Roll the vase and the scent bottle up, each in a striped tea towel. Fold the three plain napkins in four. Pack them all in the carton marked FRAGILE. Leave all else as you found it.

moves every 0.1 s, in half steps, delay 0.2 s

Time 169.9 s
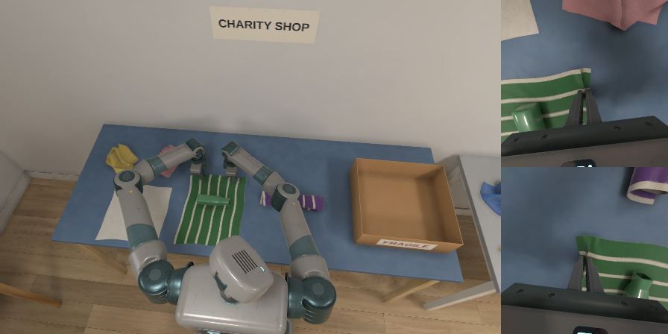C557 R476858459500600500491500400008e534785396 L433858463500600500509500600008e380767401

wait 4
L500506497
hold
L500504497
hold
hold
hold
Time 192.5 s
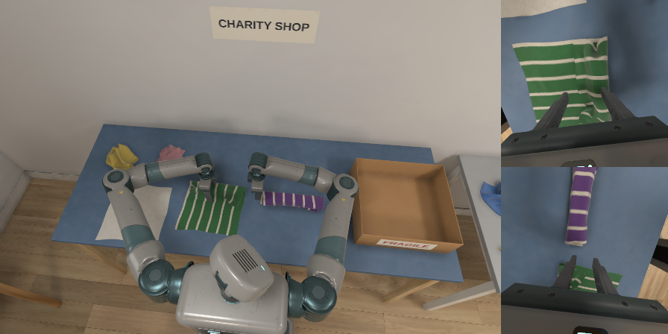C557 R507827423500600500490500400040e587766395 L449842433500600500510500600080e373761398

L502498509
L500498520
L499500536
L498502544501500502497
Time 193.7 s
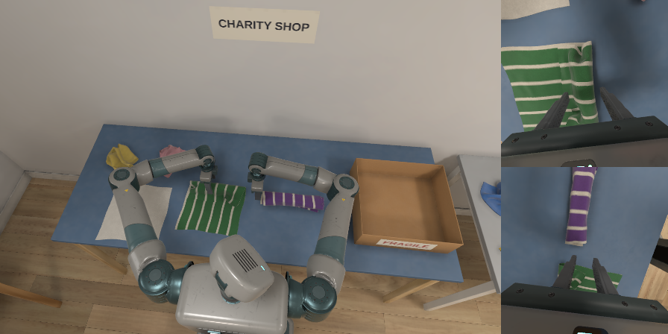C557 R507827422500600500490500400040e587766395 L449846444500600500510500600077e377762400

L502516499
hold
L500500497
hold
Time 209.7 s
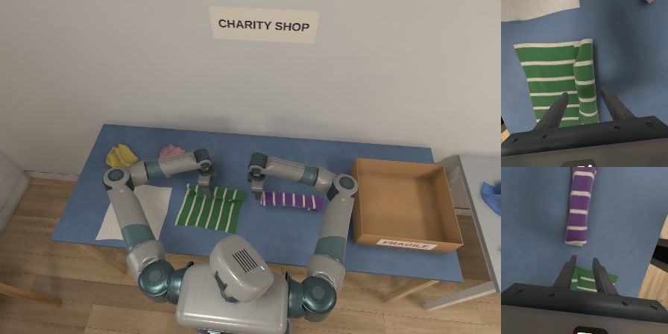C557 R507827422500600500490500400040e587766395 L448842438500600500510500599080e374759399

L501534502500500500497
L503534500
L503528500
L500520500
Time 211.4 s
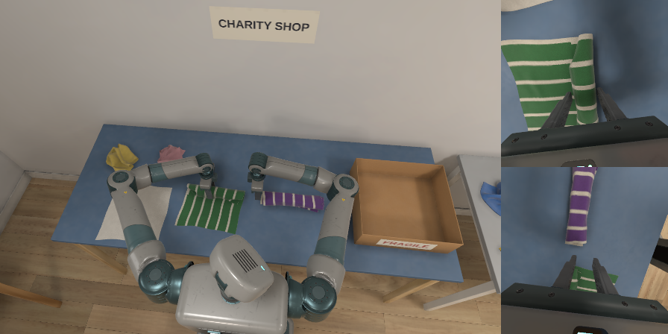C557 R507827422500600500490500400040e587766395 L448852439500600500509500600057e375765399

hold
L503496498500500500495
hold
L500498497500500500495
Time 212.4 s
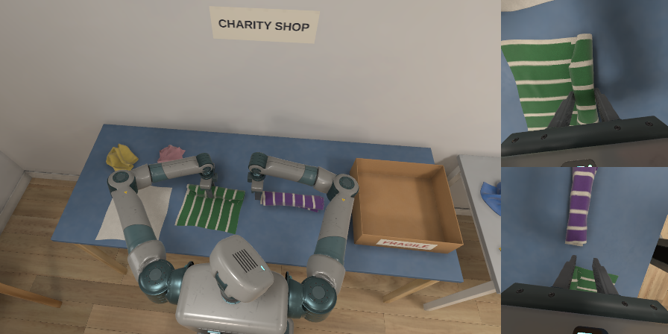C557 R507827422500600500490500400040e587766395 L448852439500600500510500600047e375764399

L501492504526500498500
L501492504530500497500
L501492504535500497500e479500485
L502492503535500497500
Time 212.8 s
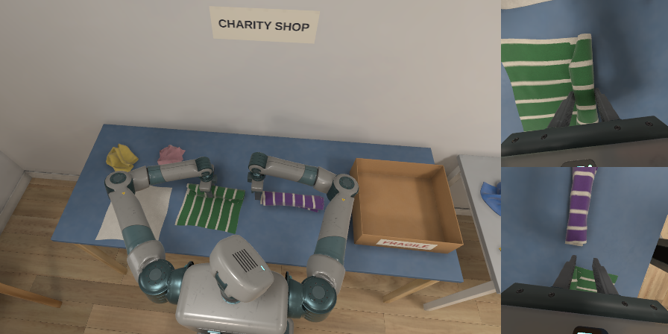C557 R507827422500600500490500400040e587766395 L448851439501599510509490599047e372764397

L504492505535500497500
L502496503535500497500
L502496503535500497500
L502498503535500497500
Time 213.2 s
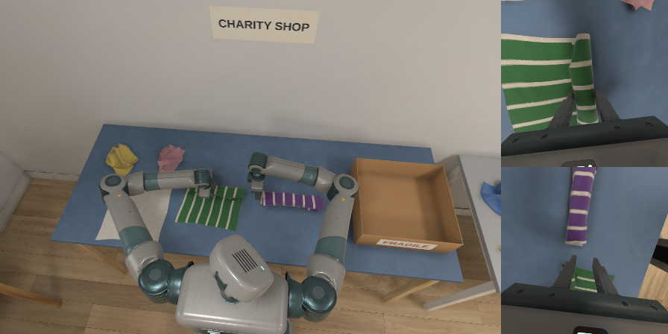C557 R507827422500600500490500400040e587766395 L448850441503594534509466593047e367766393

L502498506535500497500
L504500505534502495500
L502500503530502497500
L501500502525500497500
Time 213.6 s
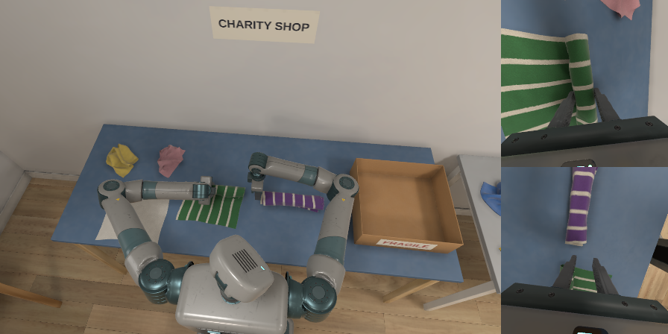C557 R507827422500600500490500400040e587766395 L448850442505584554508446584047e364772390

L501500502519500499500
hold
hold
hold
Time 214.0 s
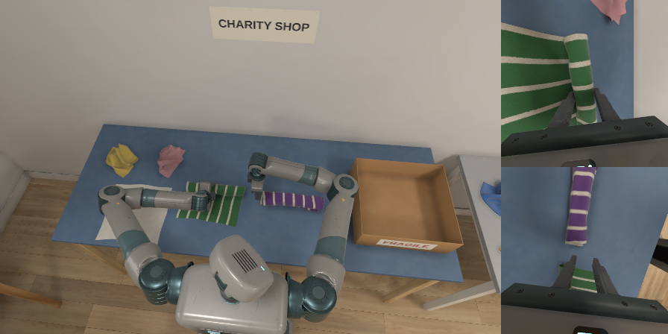C557 R507827422500600500490500400040e587766395 L448850443506575566507434575047e363777388

hold
hold
L502500496502500499510
L502500496500500500507
L500500490493500500500
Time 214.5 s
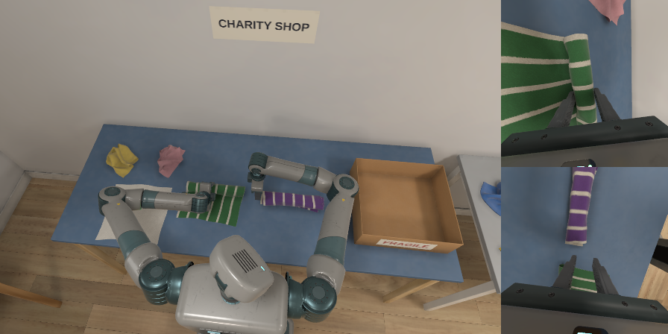C557 R507827422500600500490500400040e587766395 L448850443506575566507433574050e363777388

L499496486486500501508
L499496478477500502500
L500494473471500504519
L498494467466500505500e507460517
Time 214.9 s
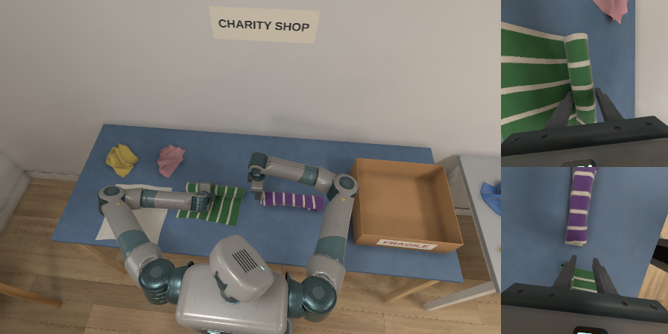C557 R507827422500600500490500400040e587766395 L448851441506579561507439579054e363775388

L497494462464500505527e510458517
L497494460462500503500
L497492460465500503504
L499490461468500504500
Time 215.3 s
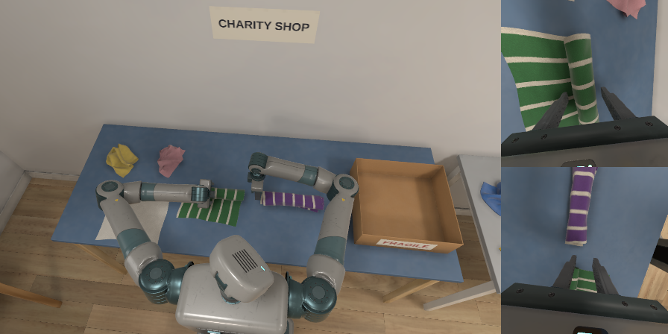C557 R507827423500600500490500400040e587766395 L448850435504589545509455589081e364769390

L498488467472500503500
L499482478477500502500
L502478489483500500500
L502472496484500502500
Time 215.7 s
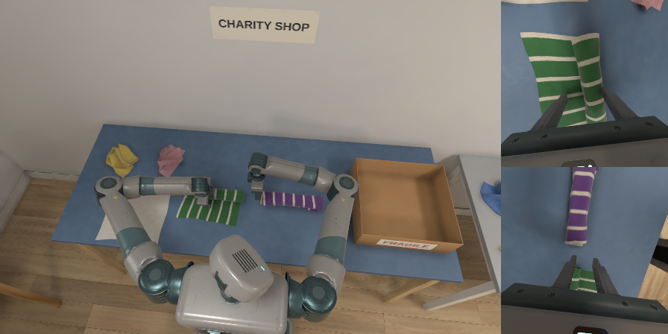C557 R507827422500600500490500400040e587766395 L447848429502597525510475596085e365764392

L502470499482500503497
L503472510480500503500
L504478522480500503500
L505484534481500501500
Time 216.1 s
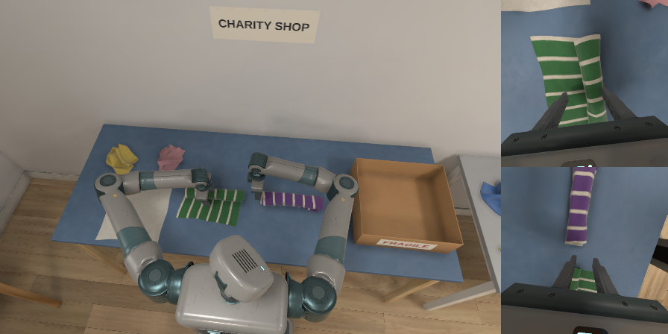C557 R507827422500600500490500400040e587766395 L447844429502599516510484598082e366761393

L507488540484500502500
L506492538487500502500
L507496532491500502497
L504496519
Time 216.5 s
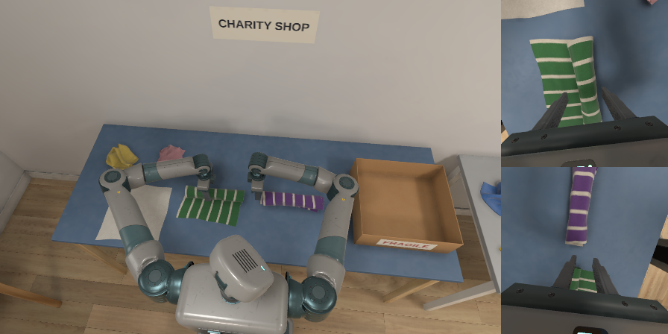C557 R507827423500600500490500400040e587766395 L448842436500600503510497599082e372758398

hold
L500498500500500500500
hold
hold
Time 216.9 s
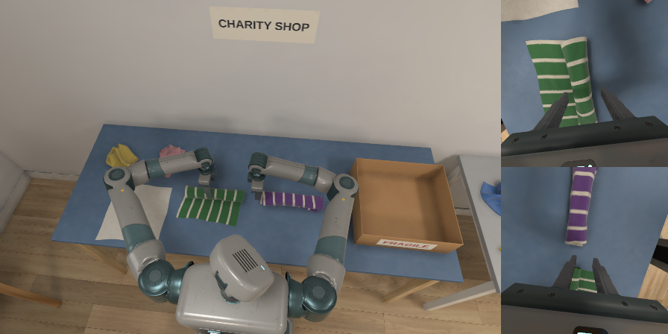C557 R507827422500600500490500400040e587766395 L448841439500600500510500600079e374758399

hold
hold
L500504497
L499510496
L500522493e508508504
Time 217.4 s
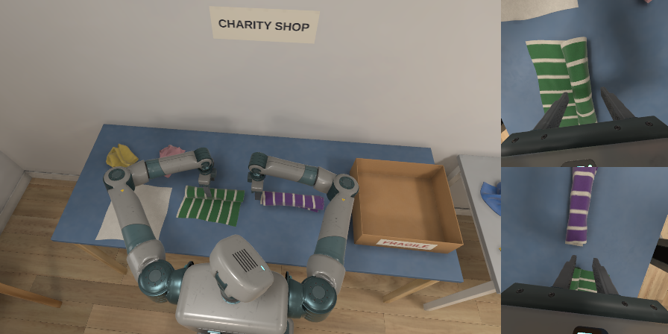C557 R507827422500600500490500400040e587766395 L448842439500600500510500600079e374759399

L500528493
L501532492
L500532490
L501528492
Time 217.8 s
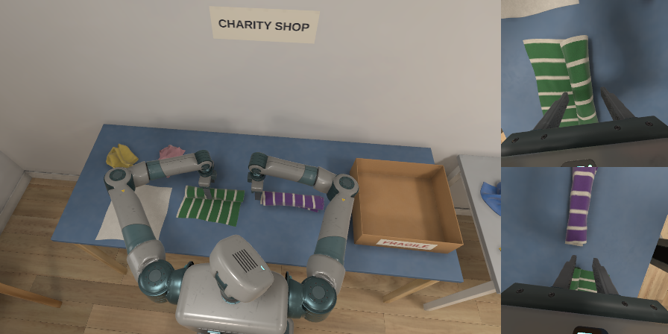C557 R507827422500600500490500400040e587766395 L448847438500600500510500600079e374760399

L500520493
L500510497501498502500
hold
hold
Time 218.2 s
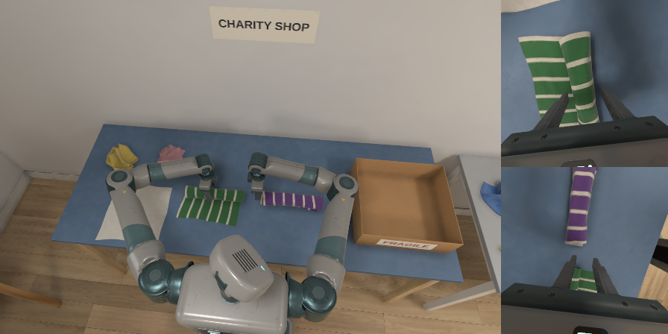C557 R507827422500600500490500400040e587766395 L448851437500600500510500600079e374763399

hold
L500498497500500500495
hold
L500498497500500500495
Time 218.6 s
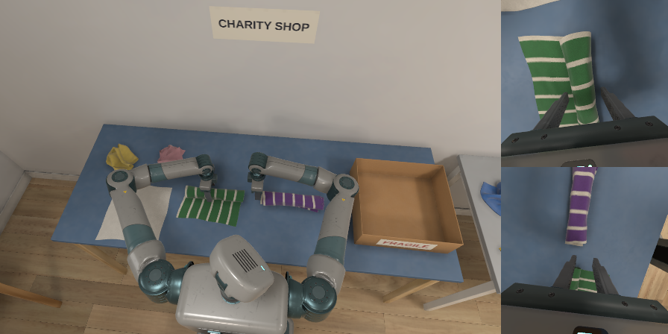C557 R507827422500600500490500400040e587766395 L448851437500600500509500600075e375763399

hold
L502498499500500500495
hold
L503498498500500500495
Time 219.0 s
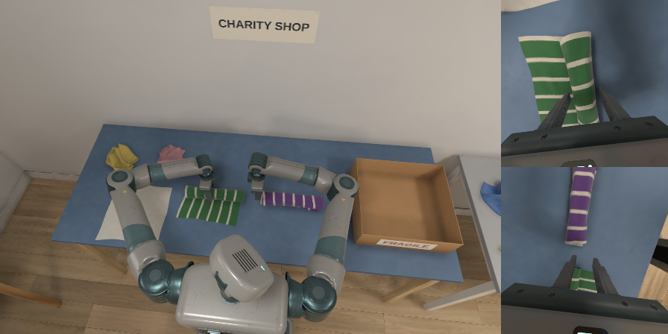C557 R507827422500600500490500400040e587766395 L448851437500600500509500600065e374763399

hold
L500498497500500500495
hold
L500498497500500500495
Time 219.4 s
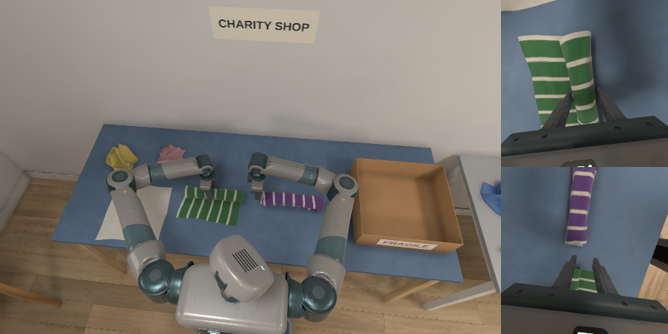C557 R507827422500600500490500400040e587766395 L448851437500600500509500600055e375763399

hold
L502498499500500500495
hold
L502498499500500500495
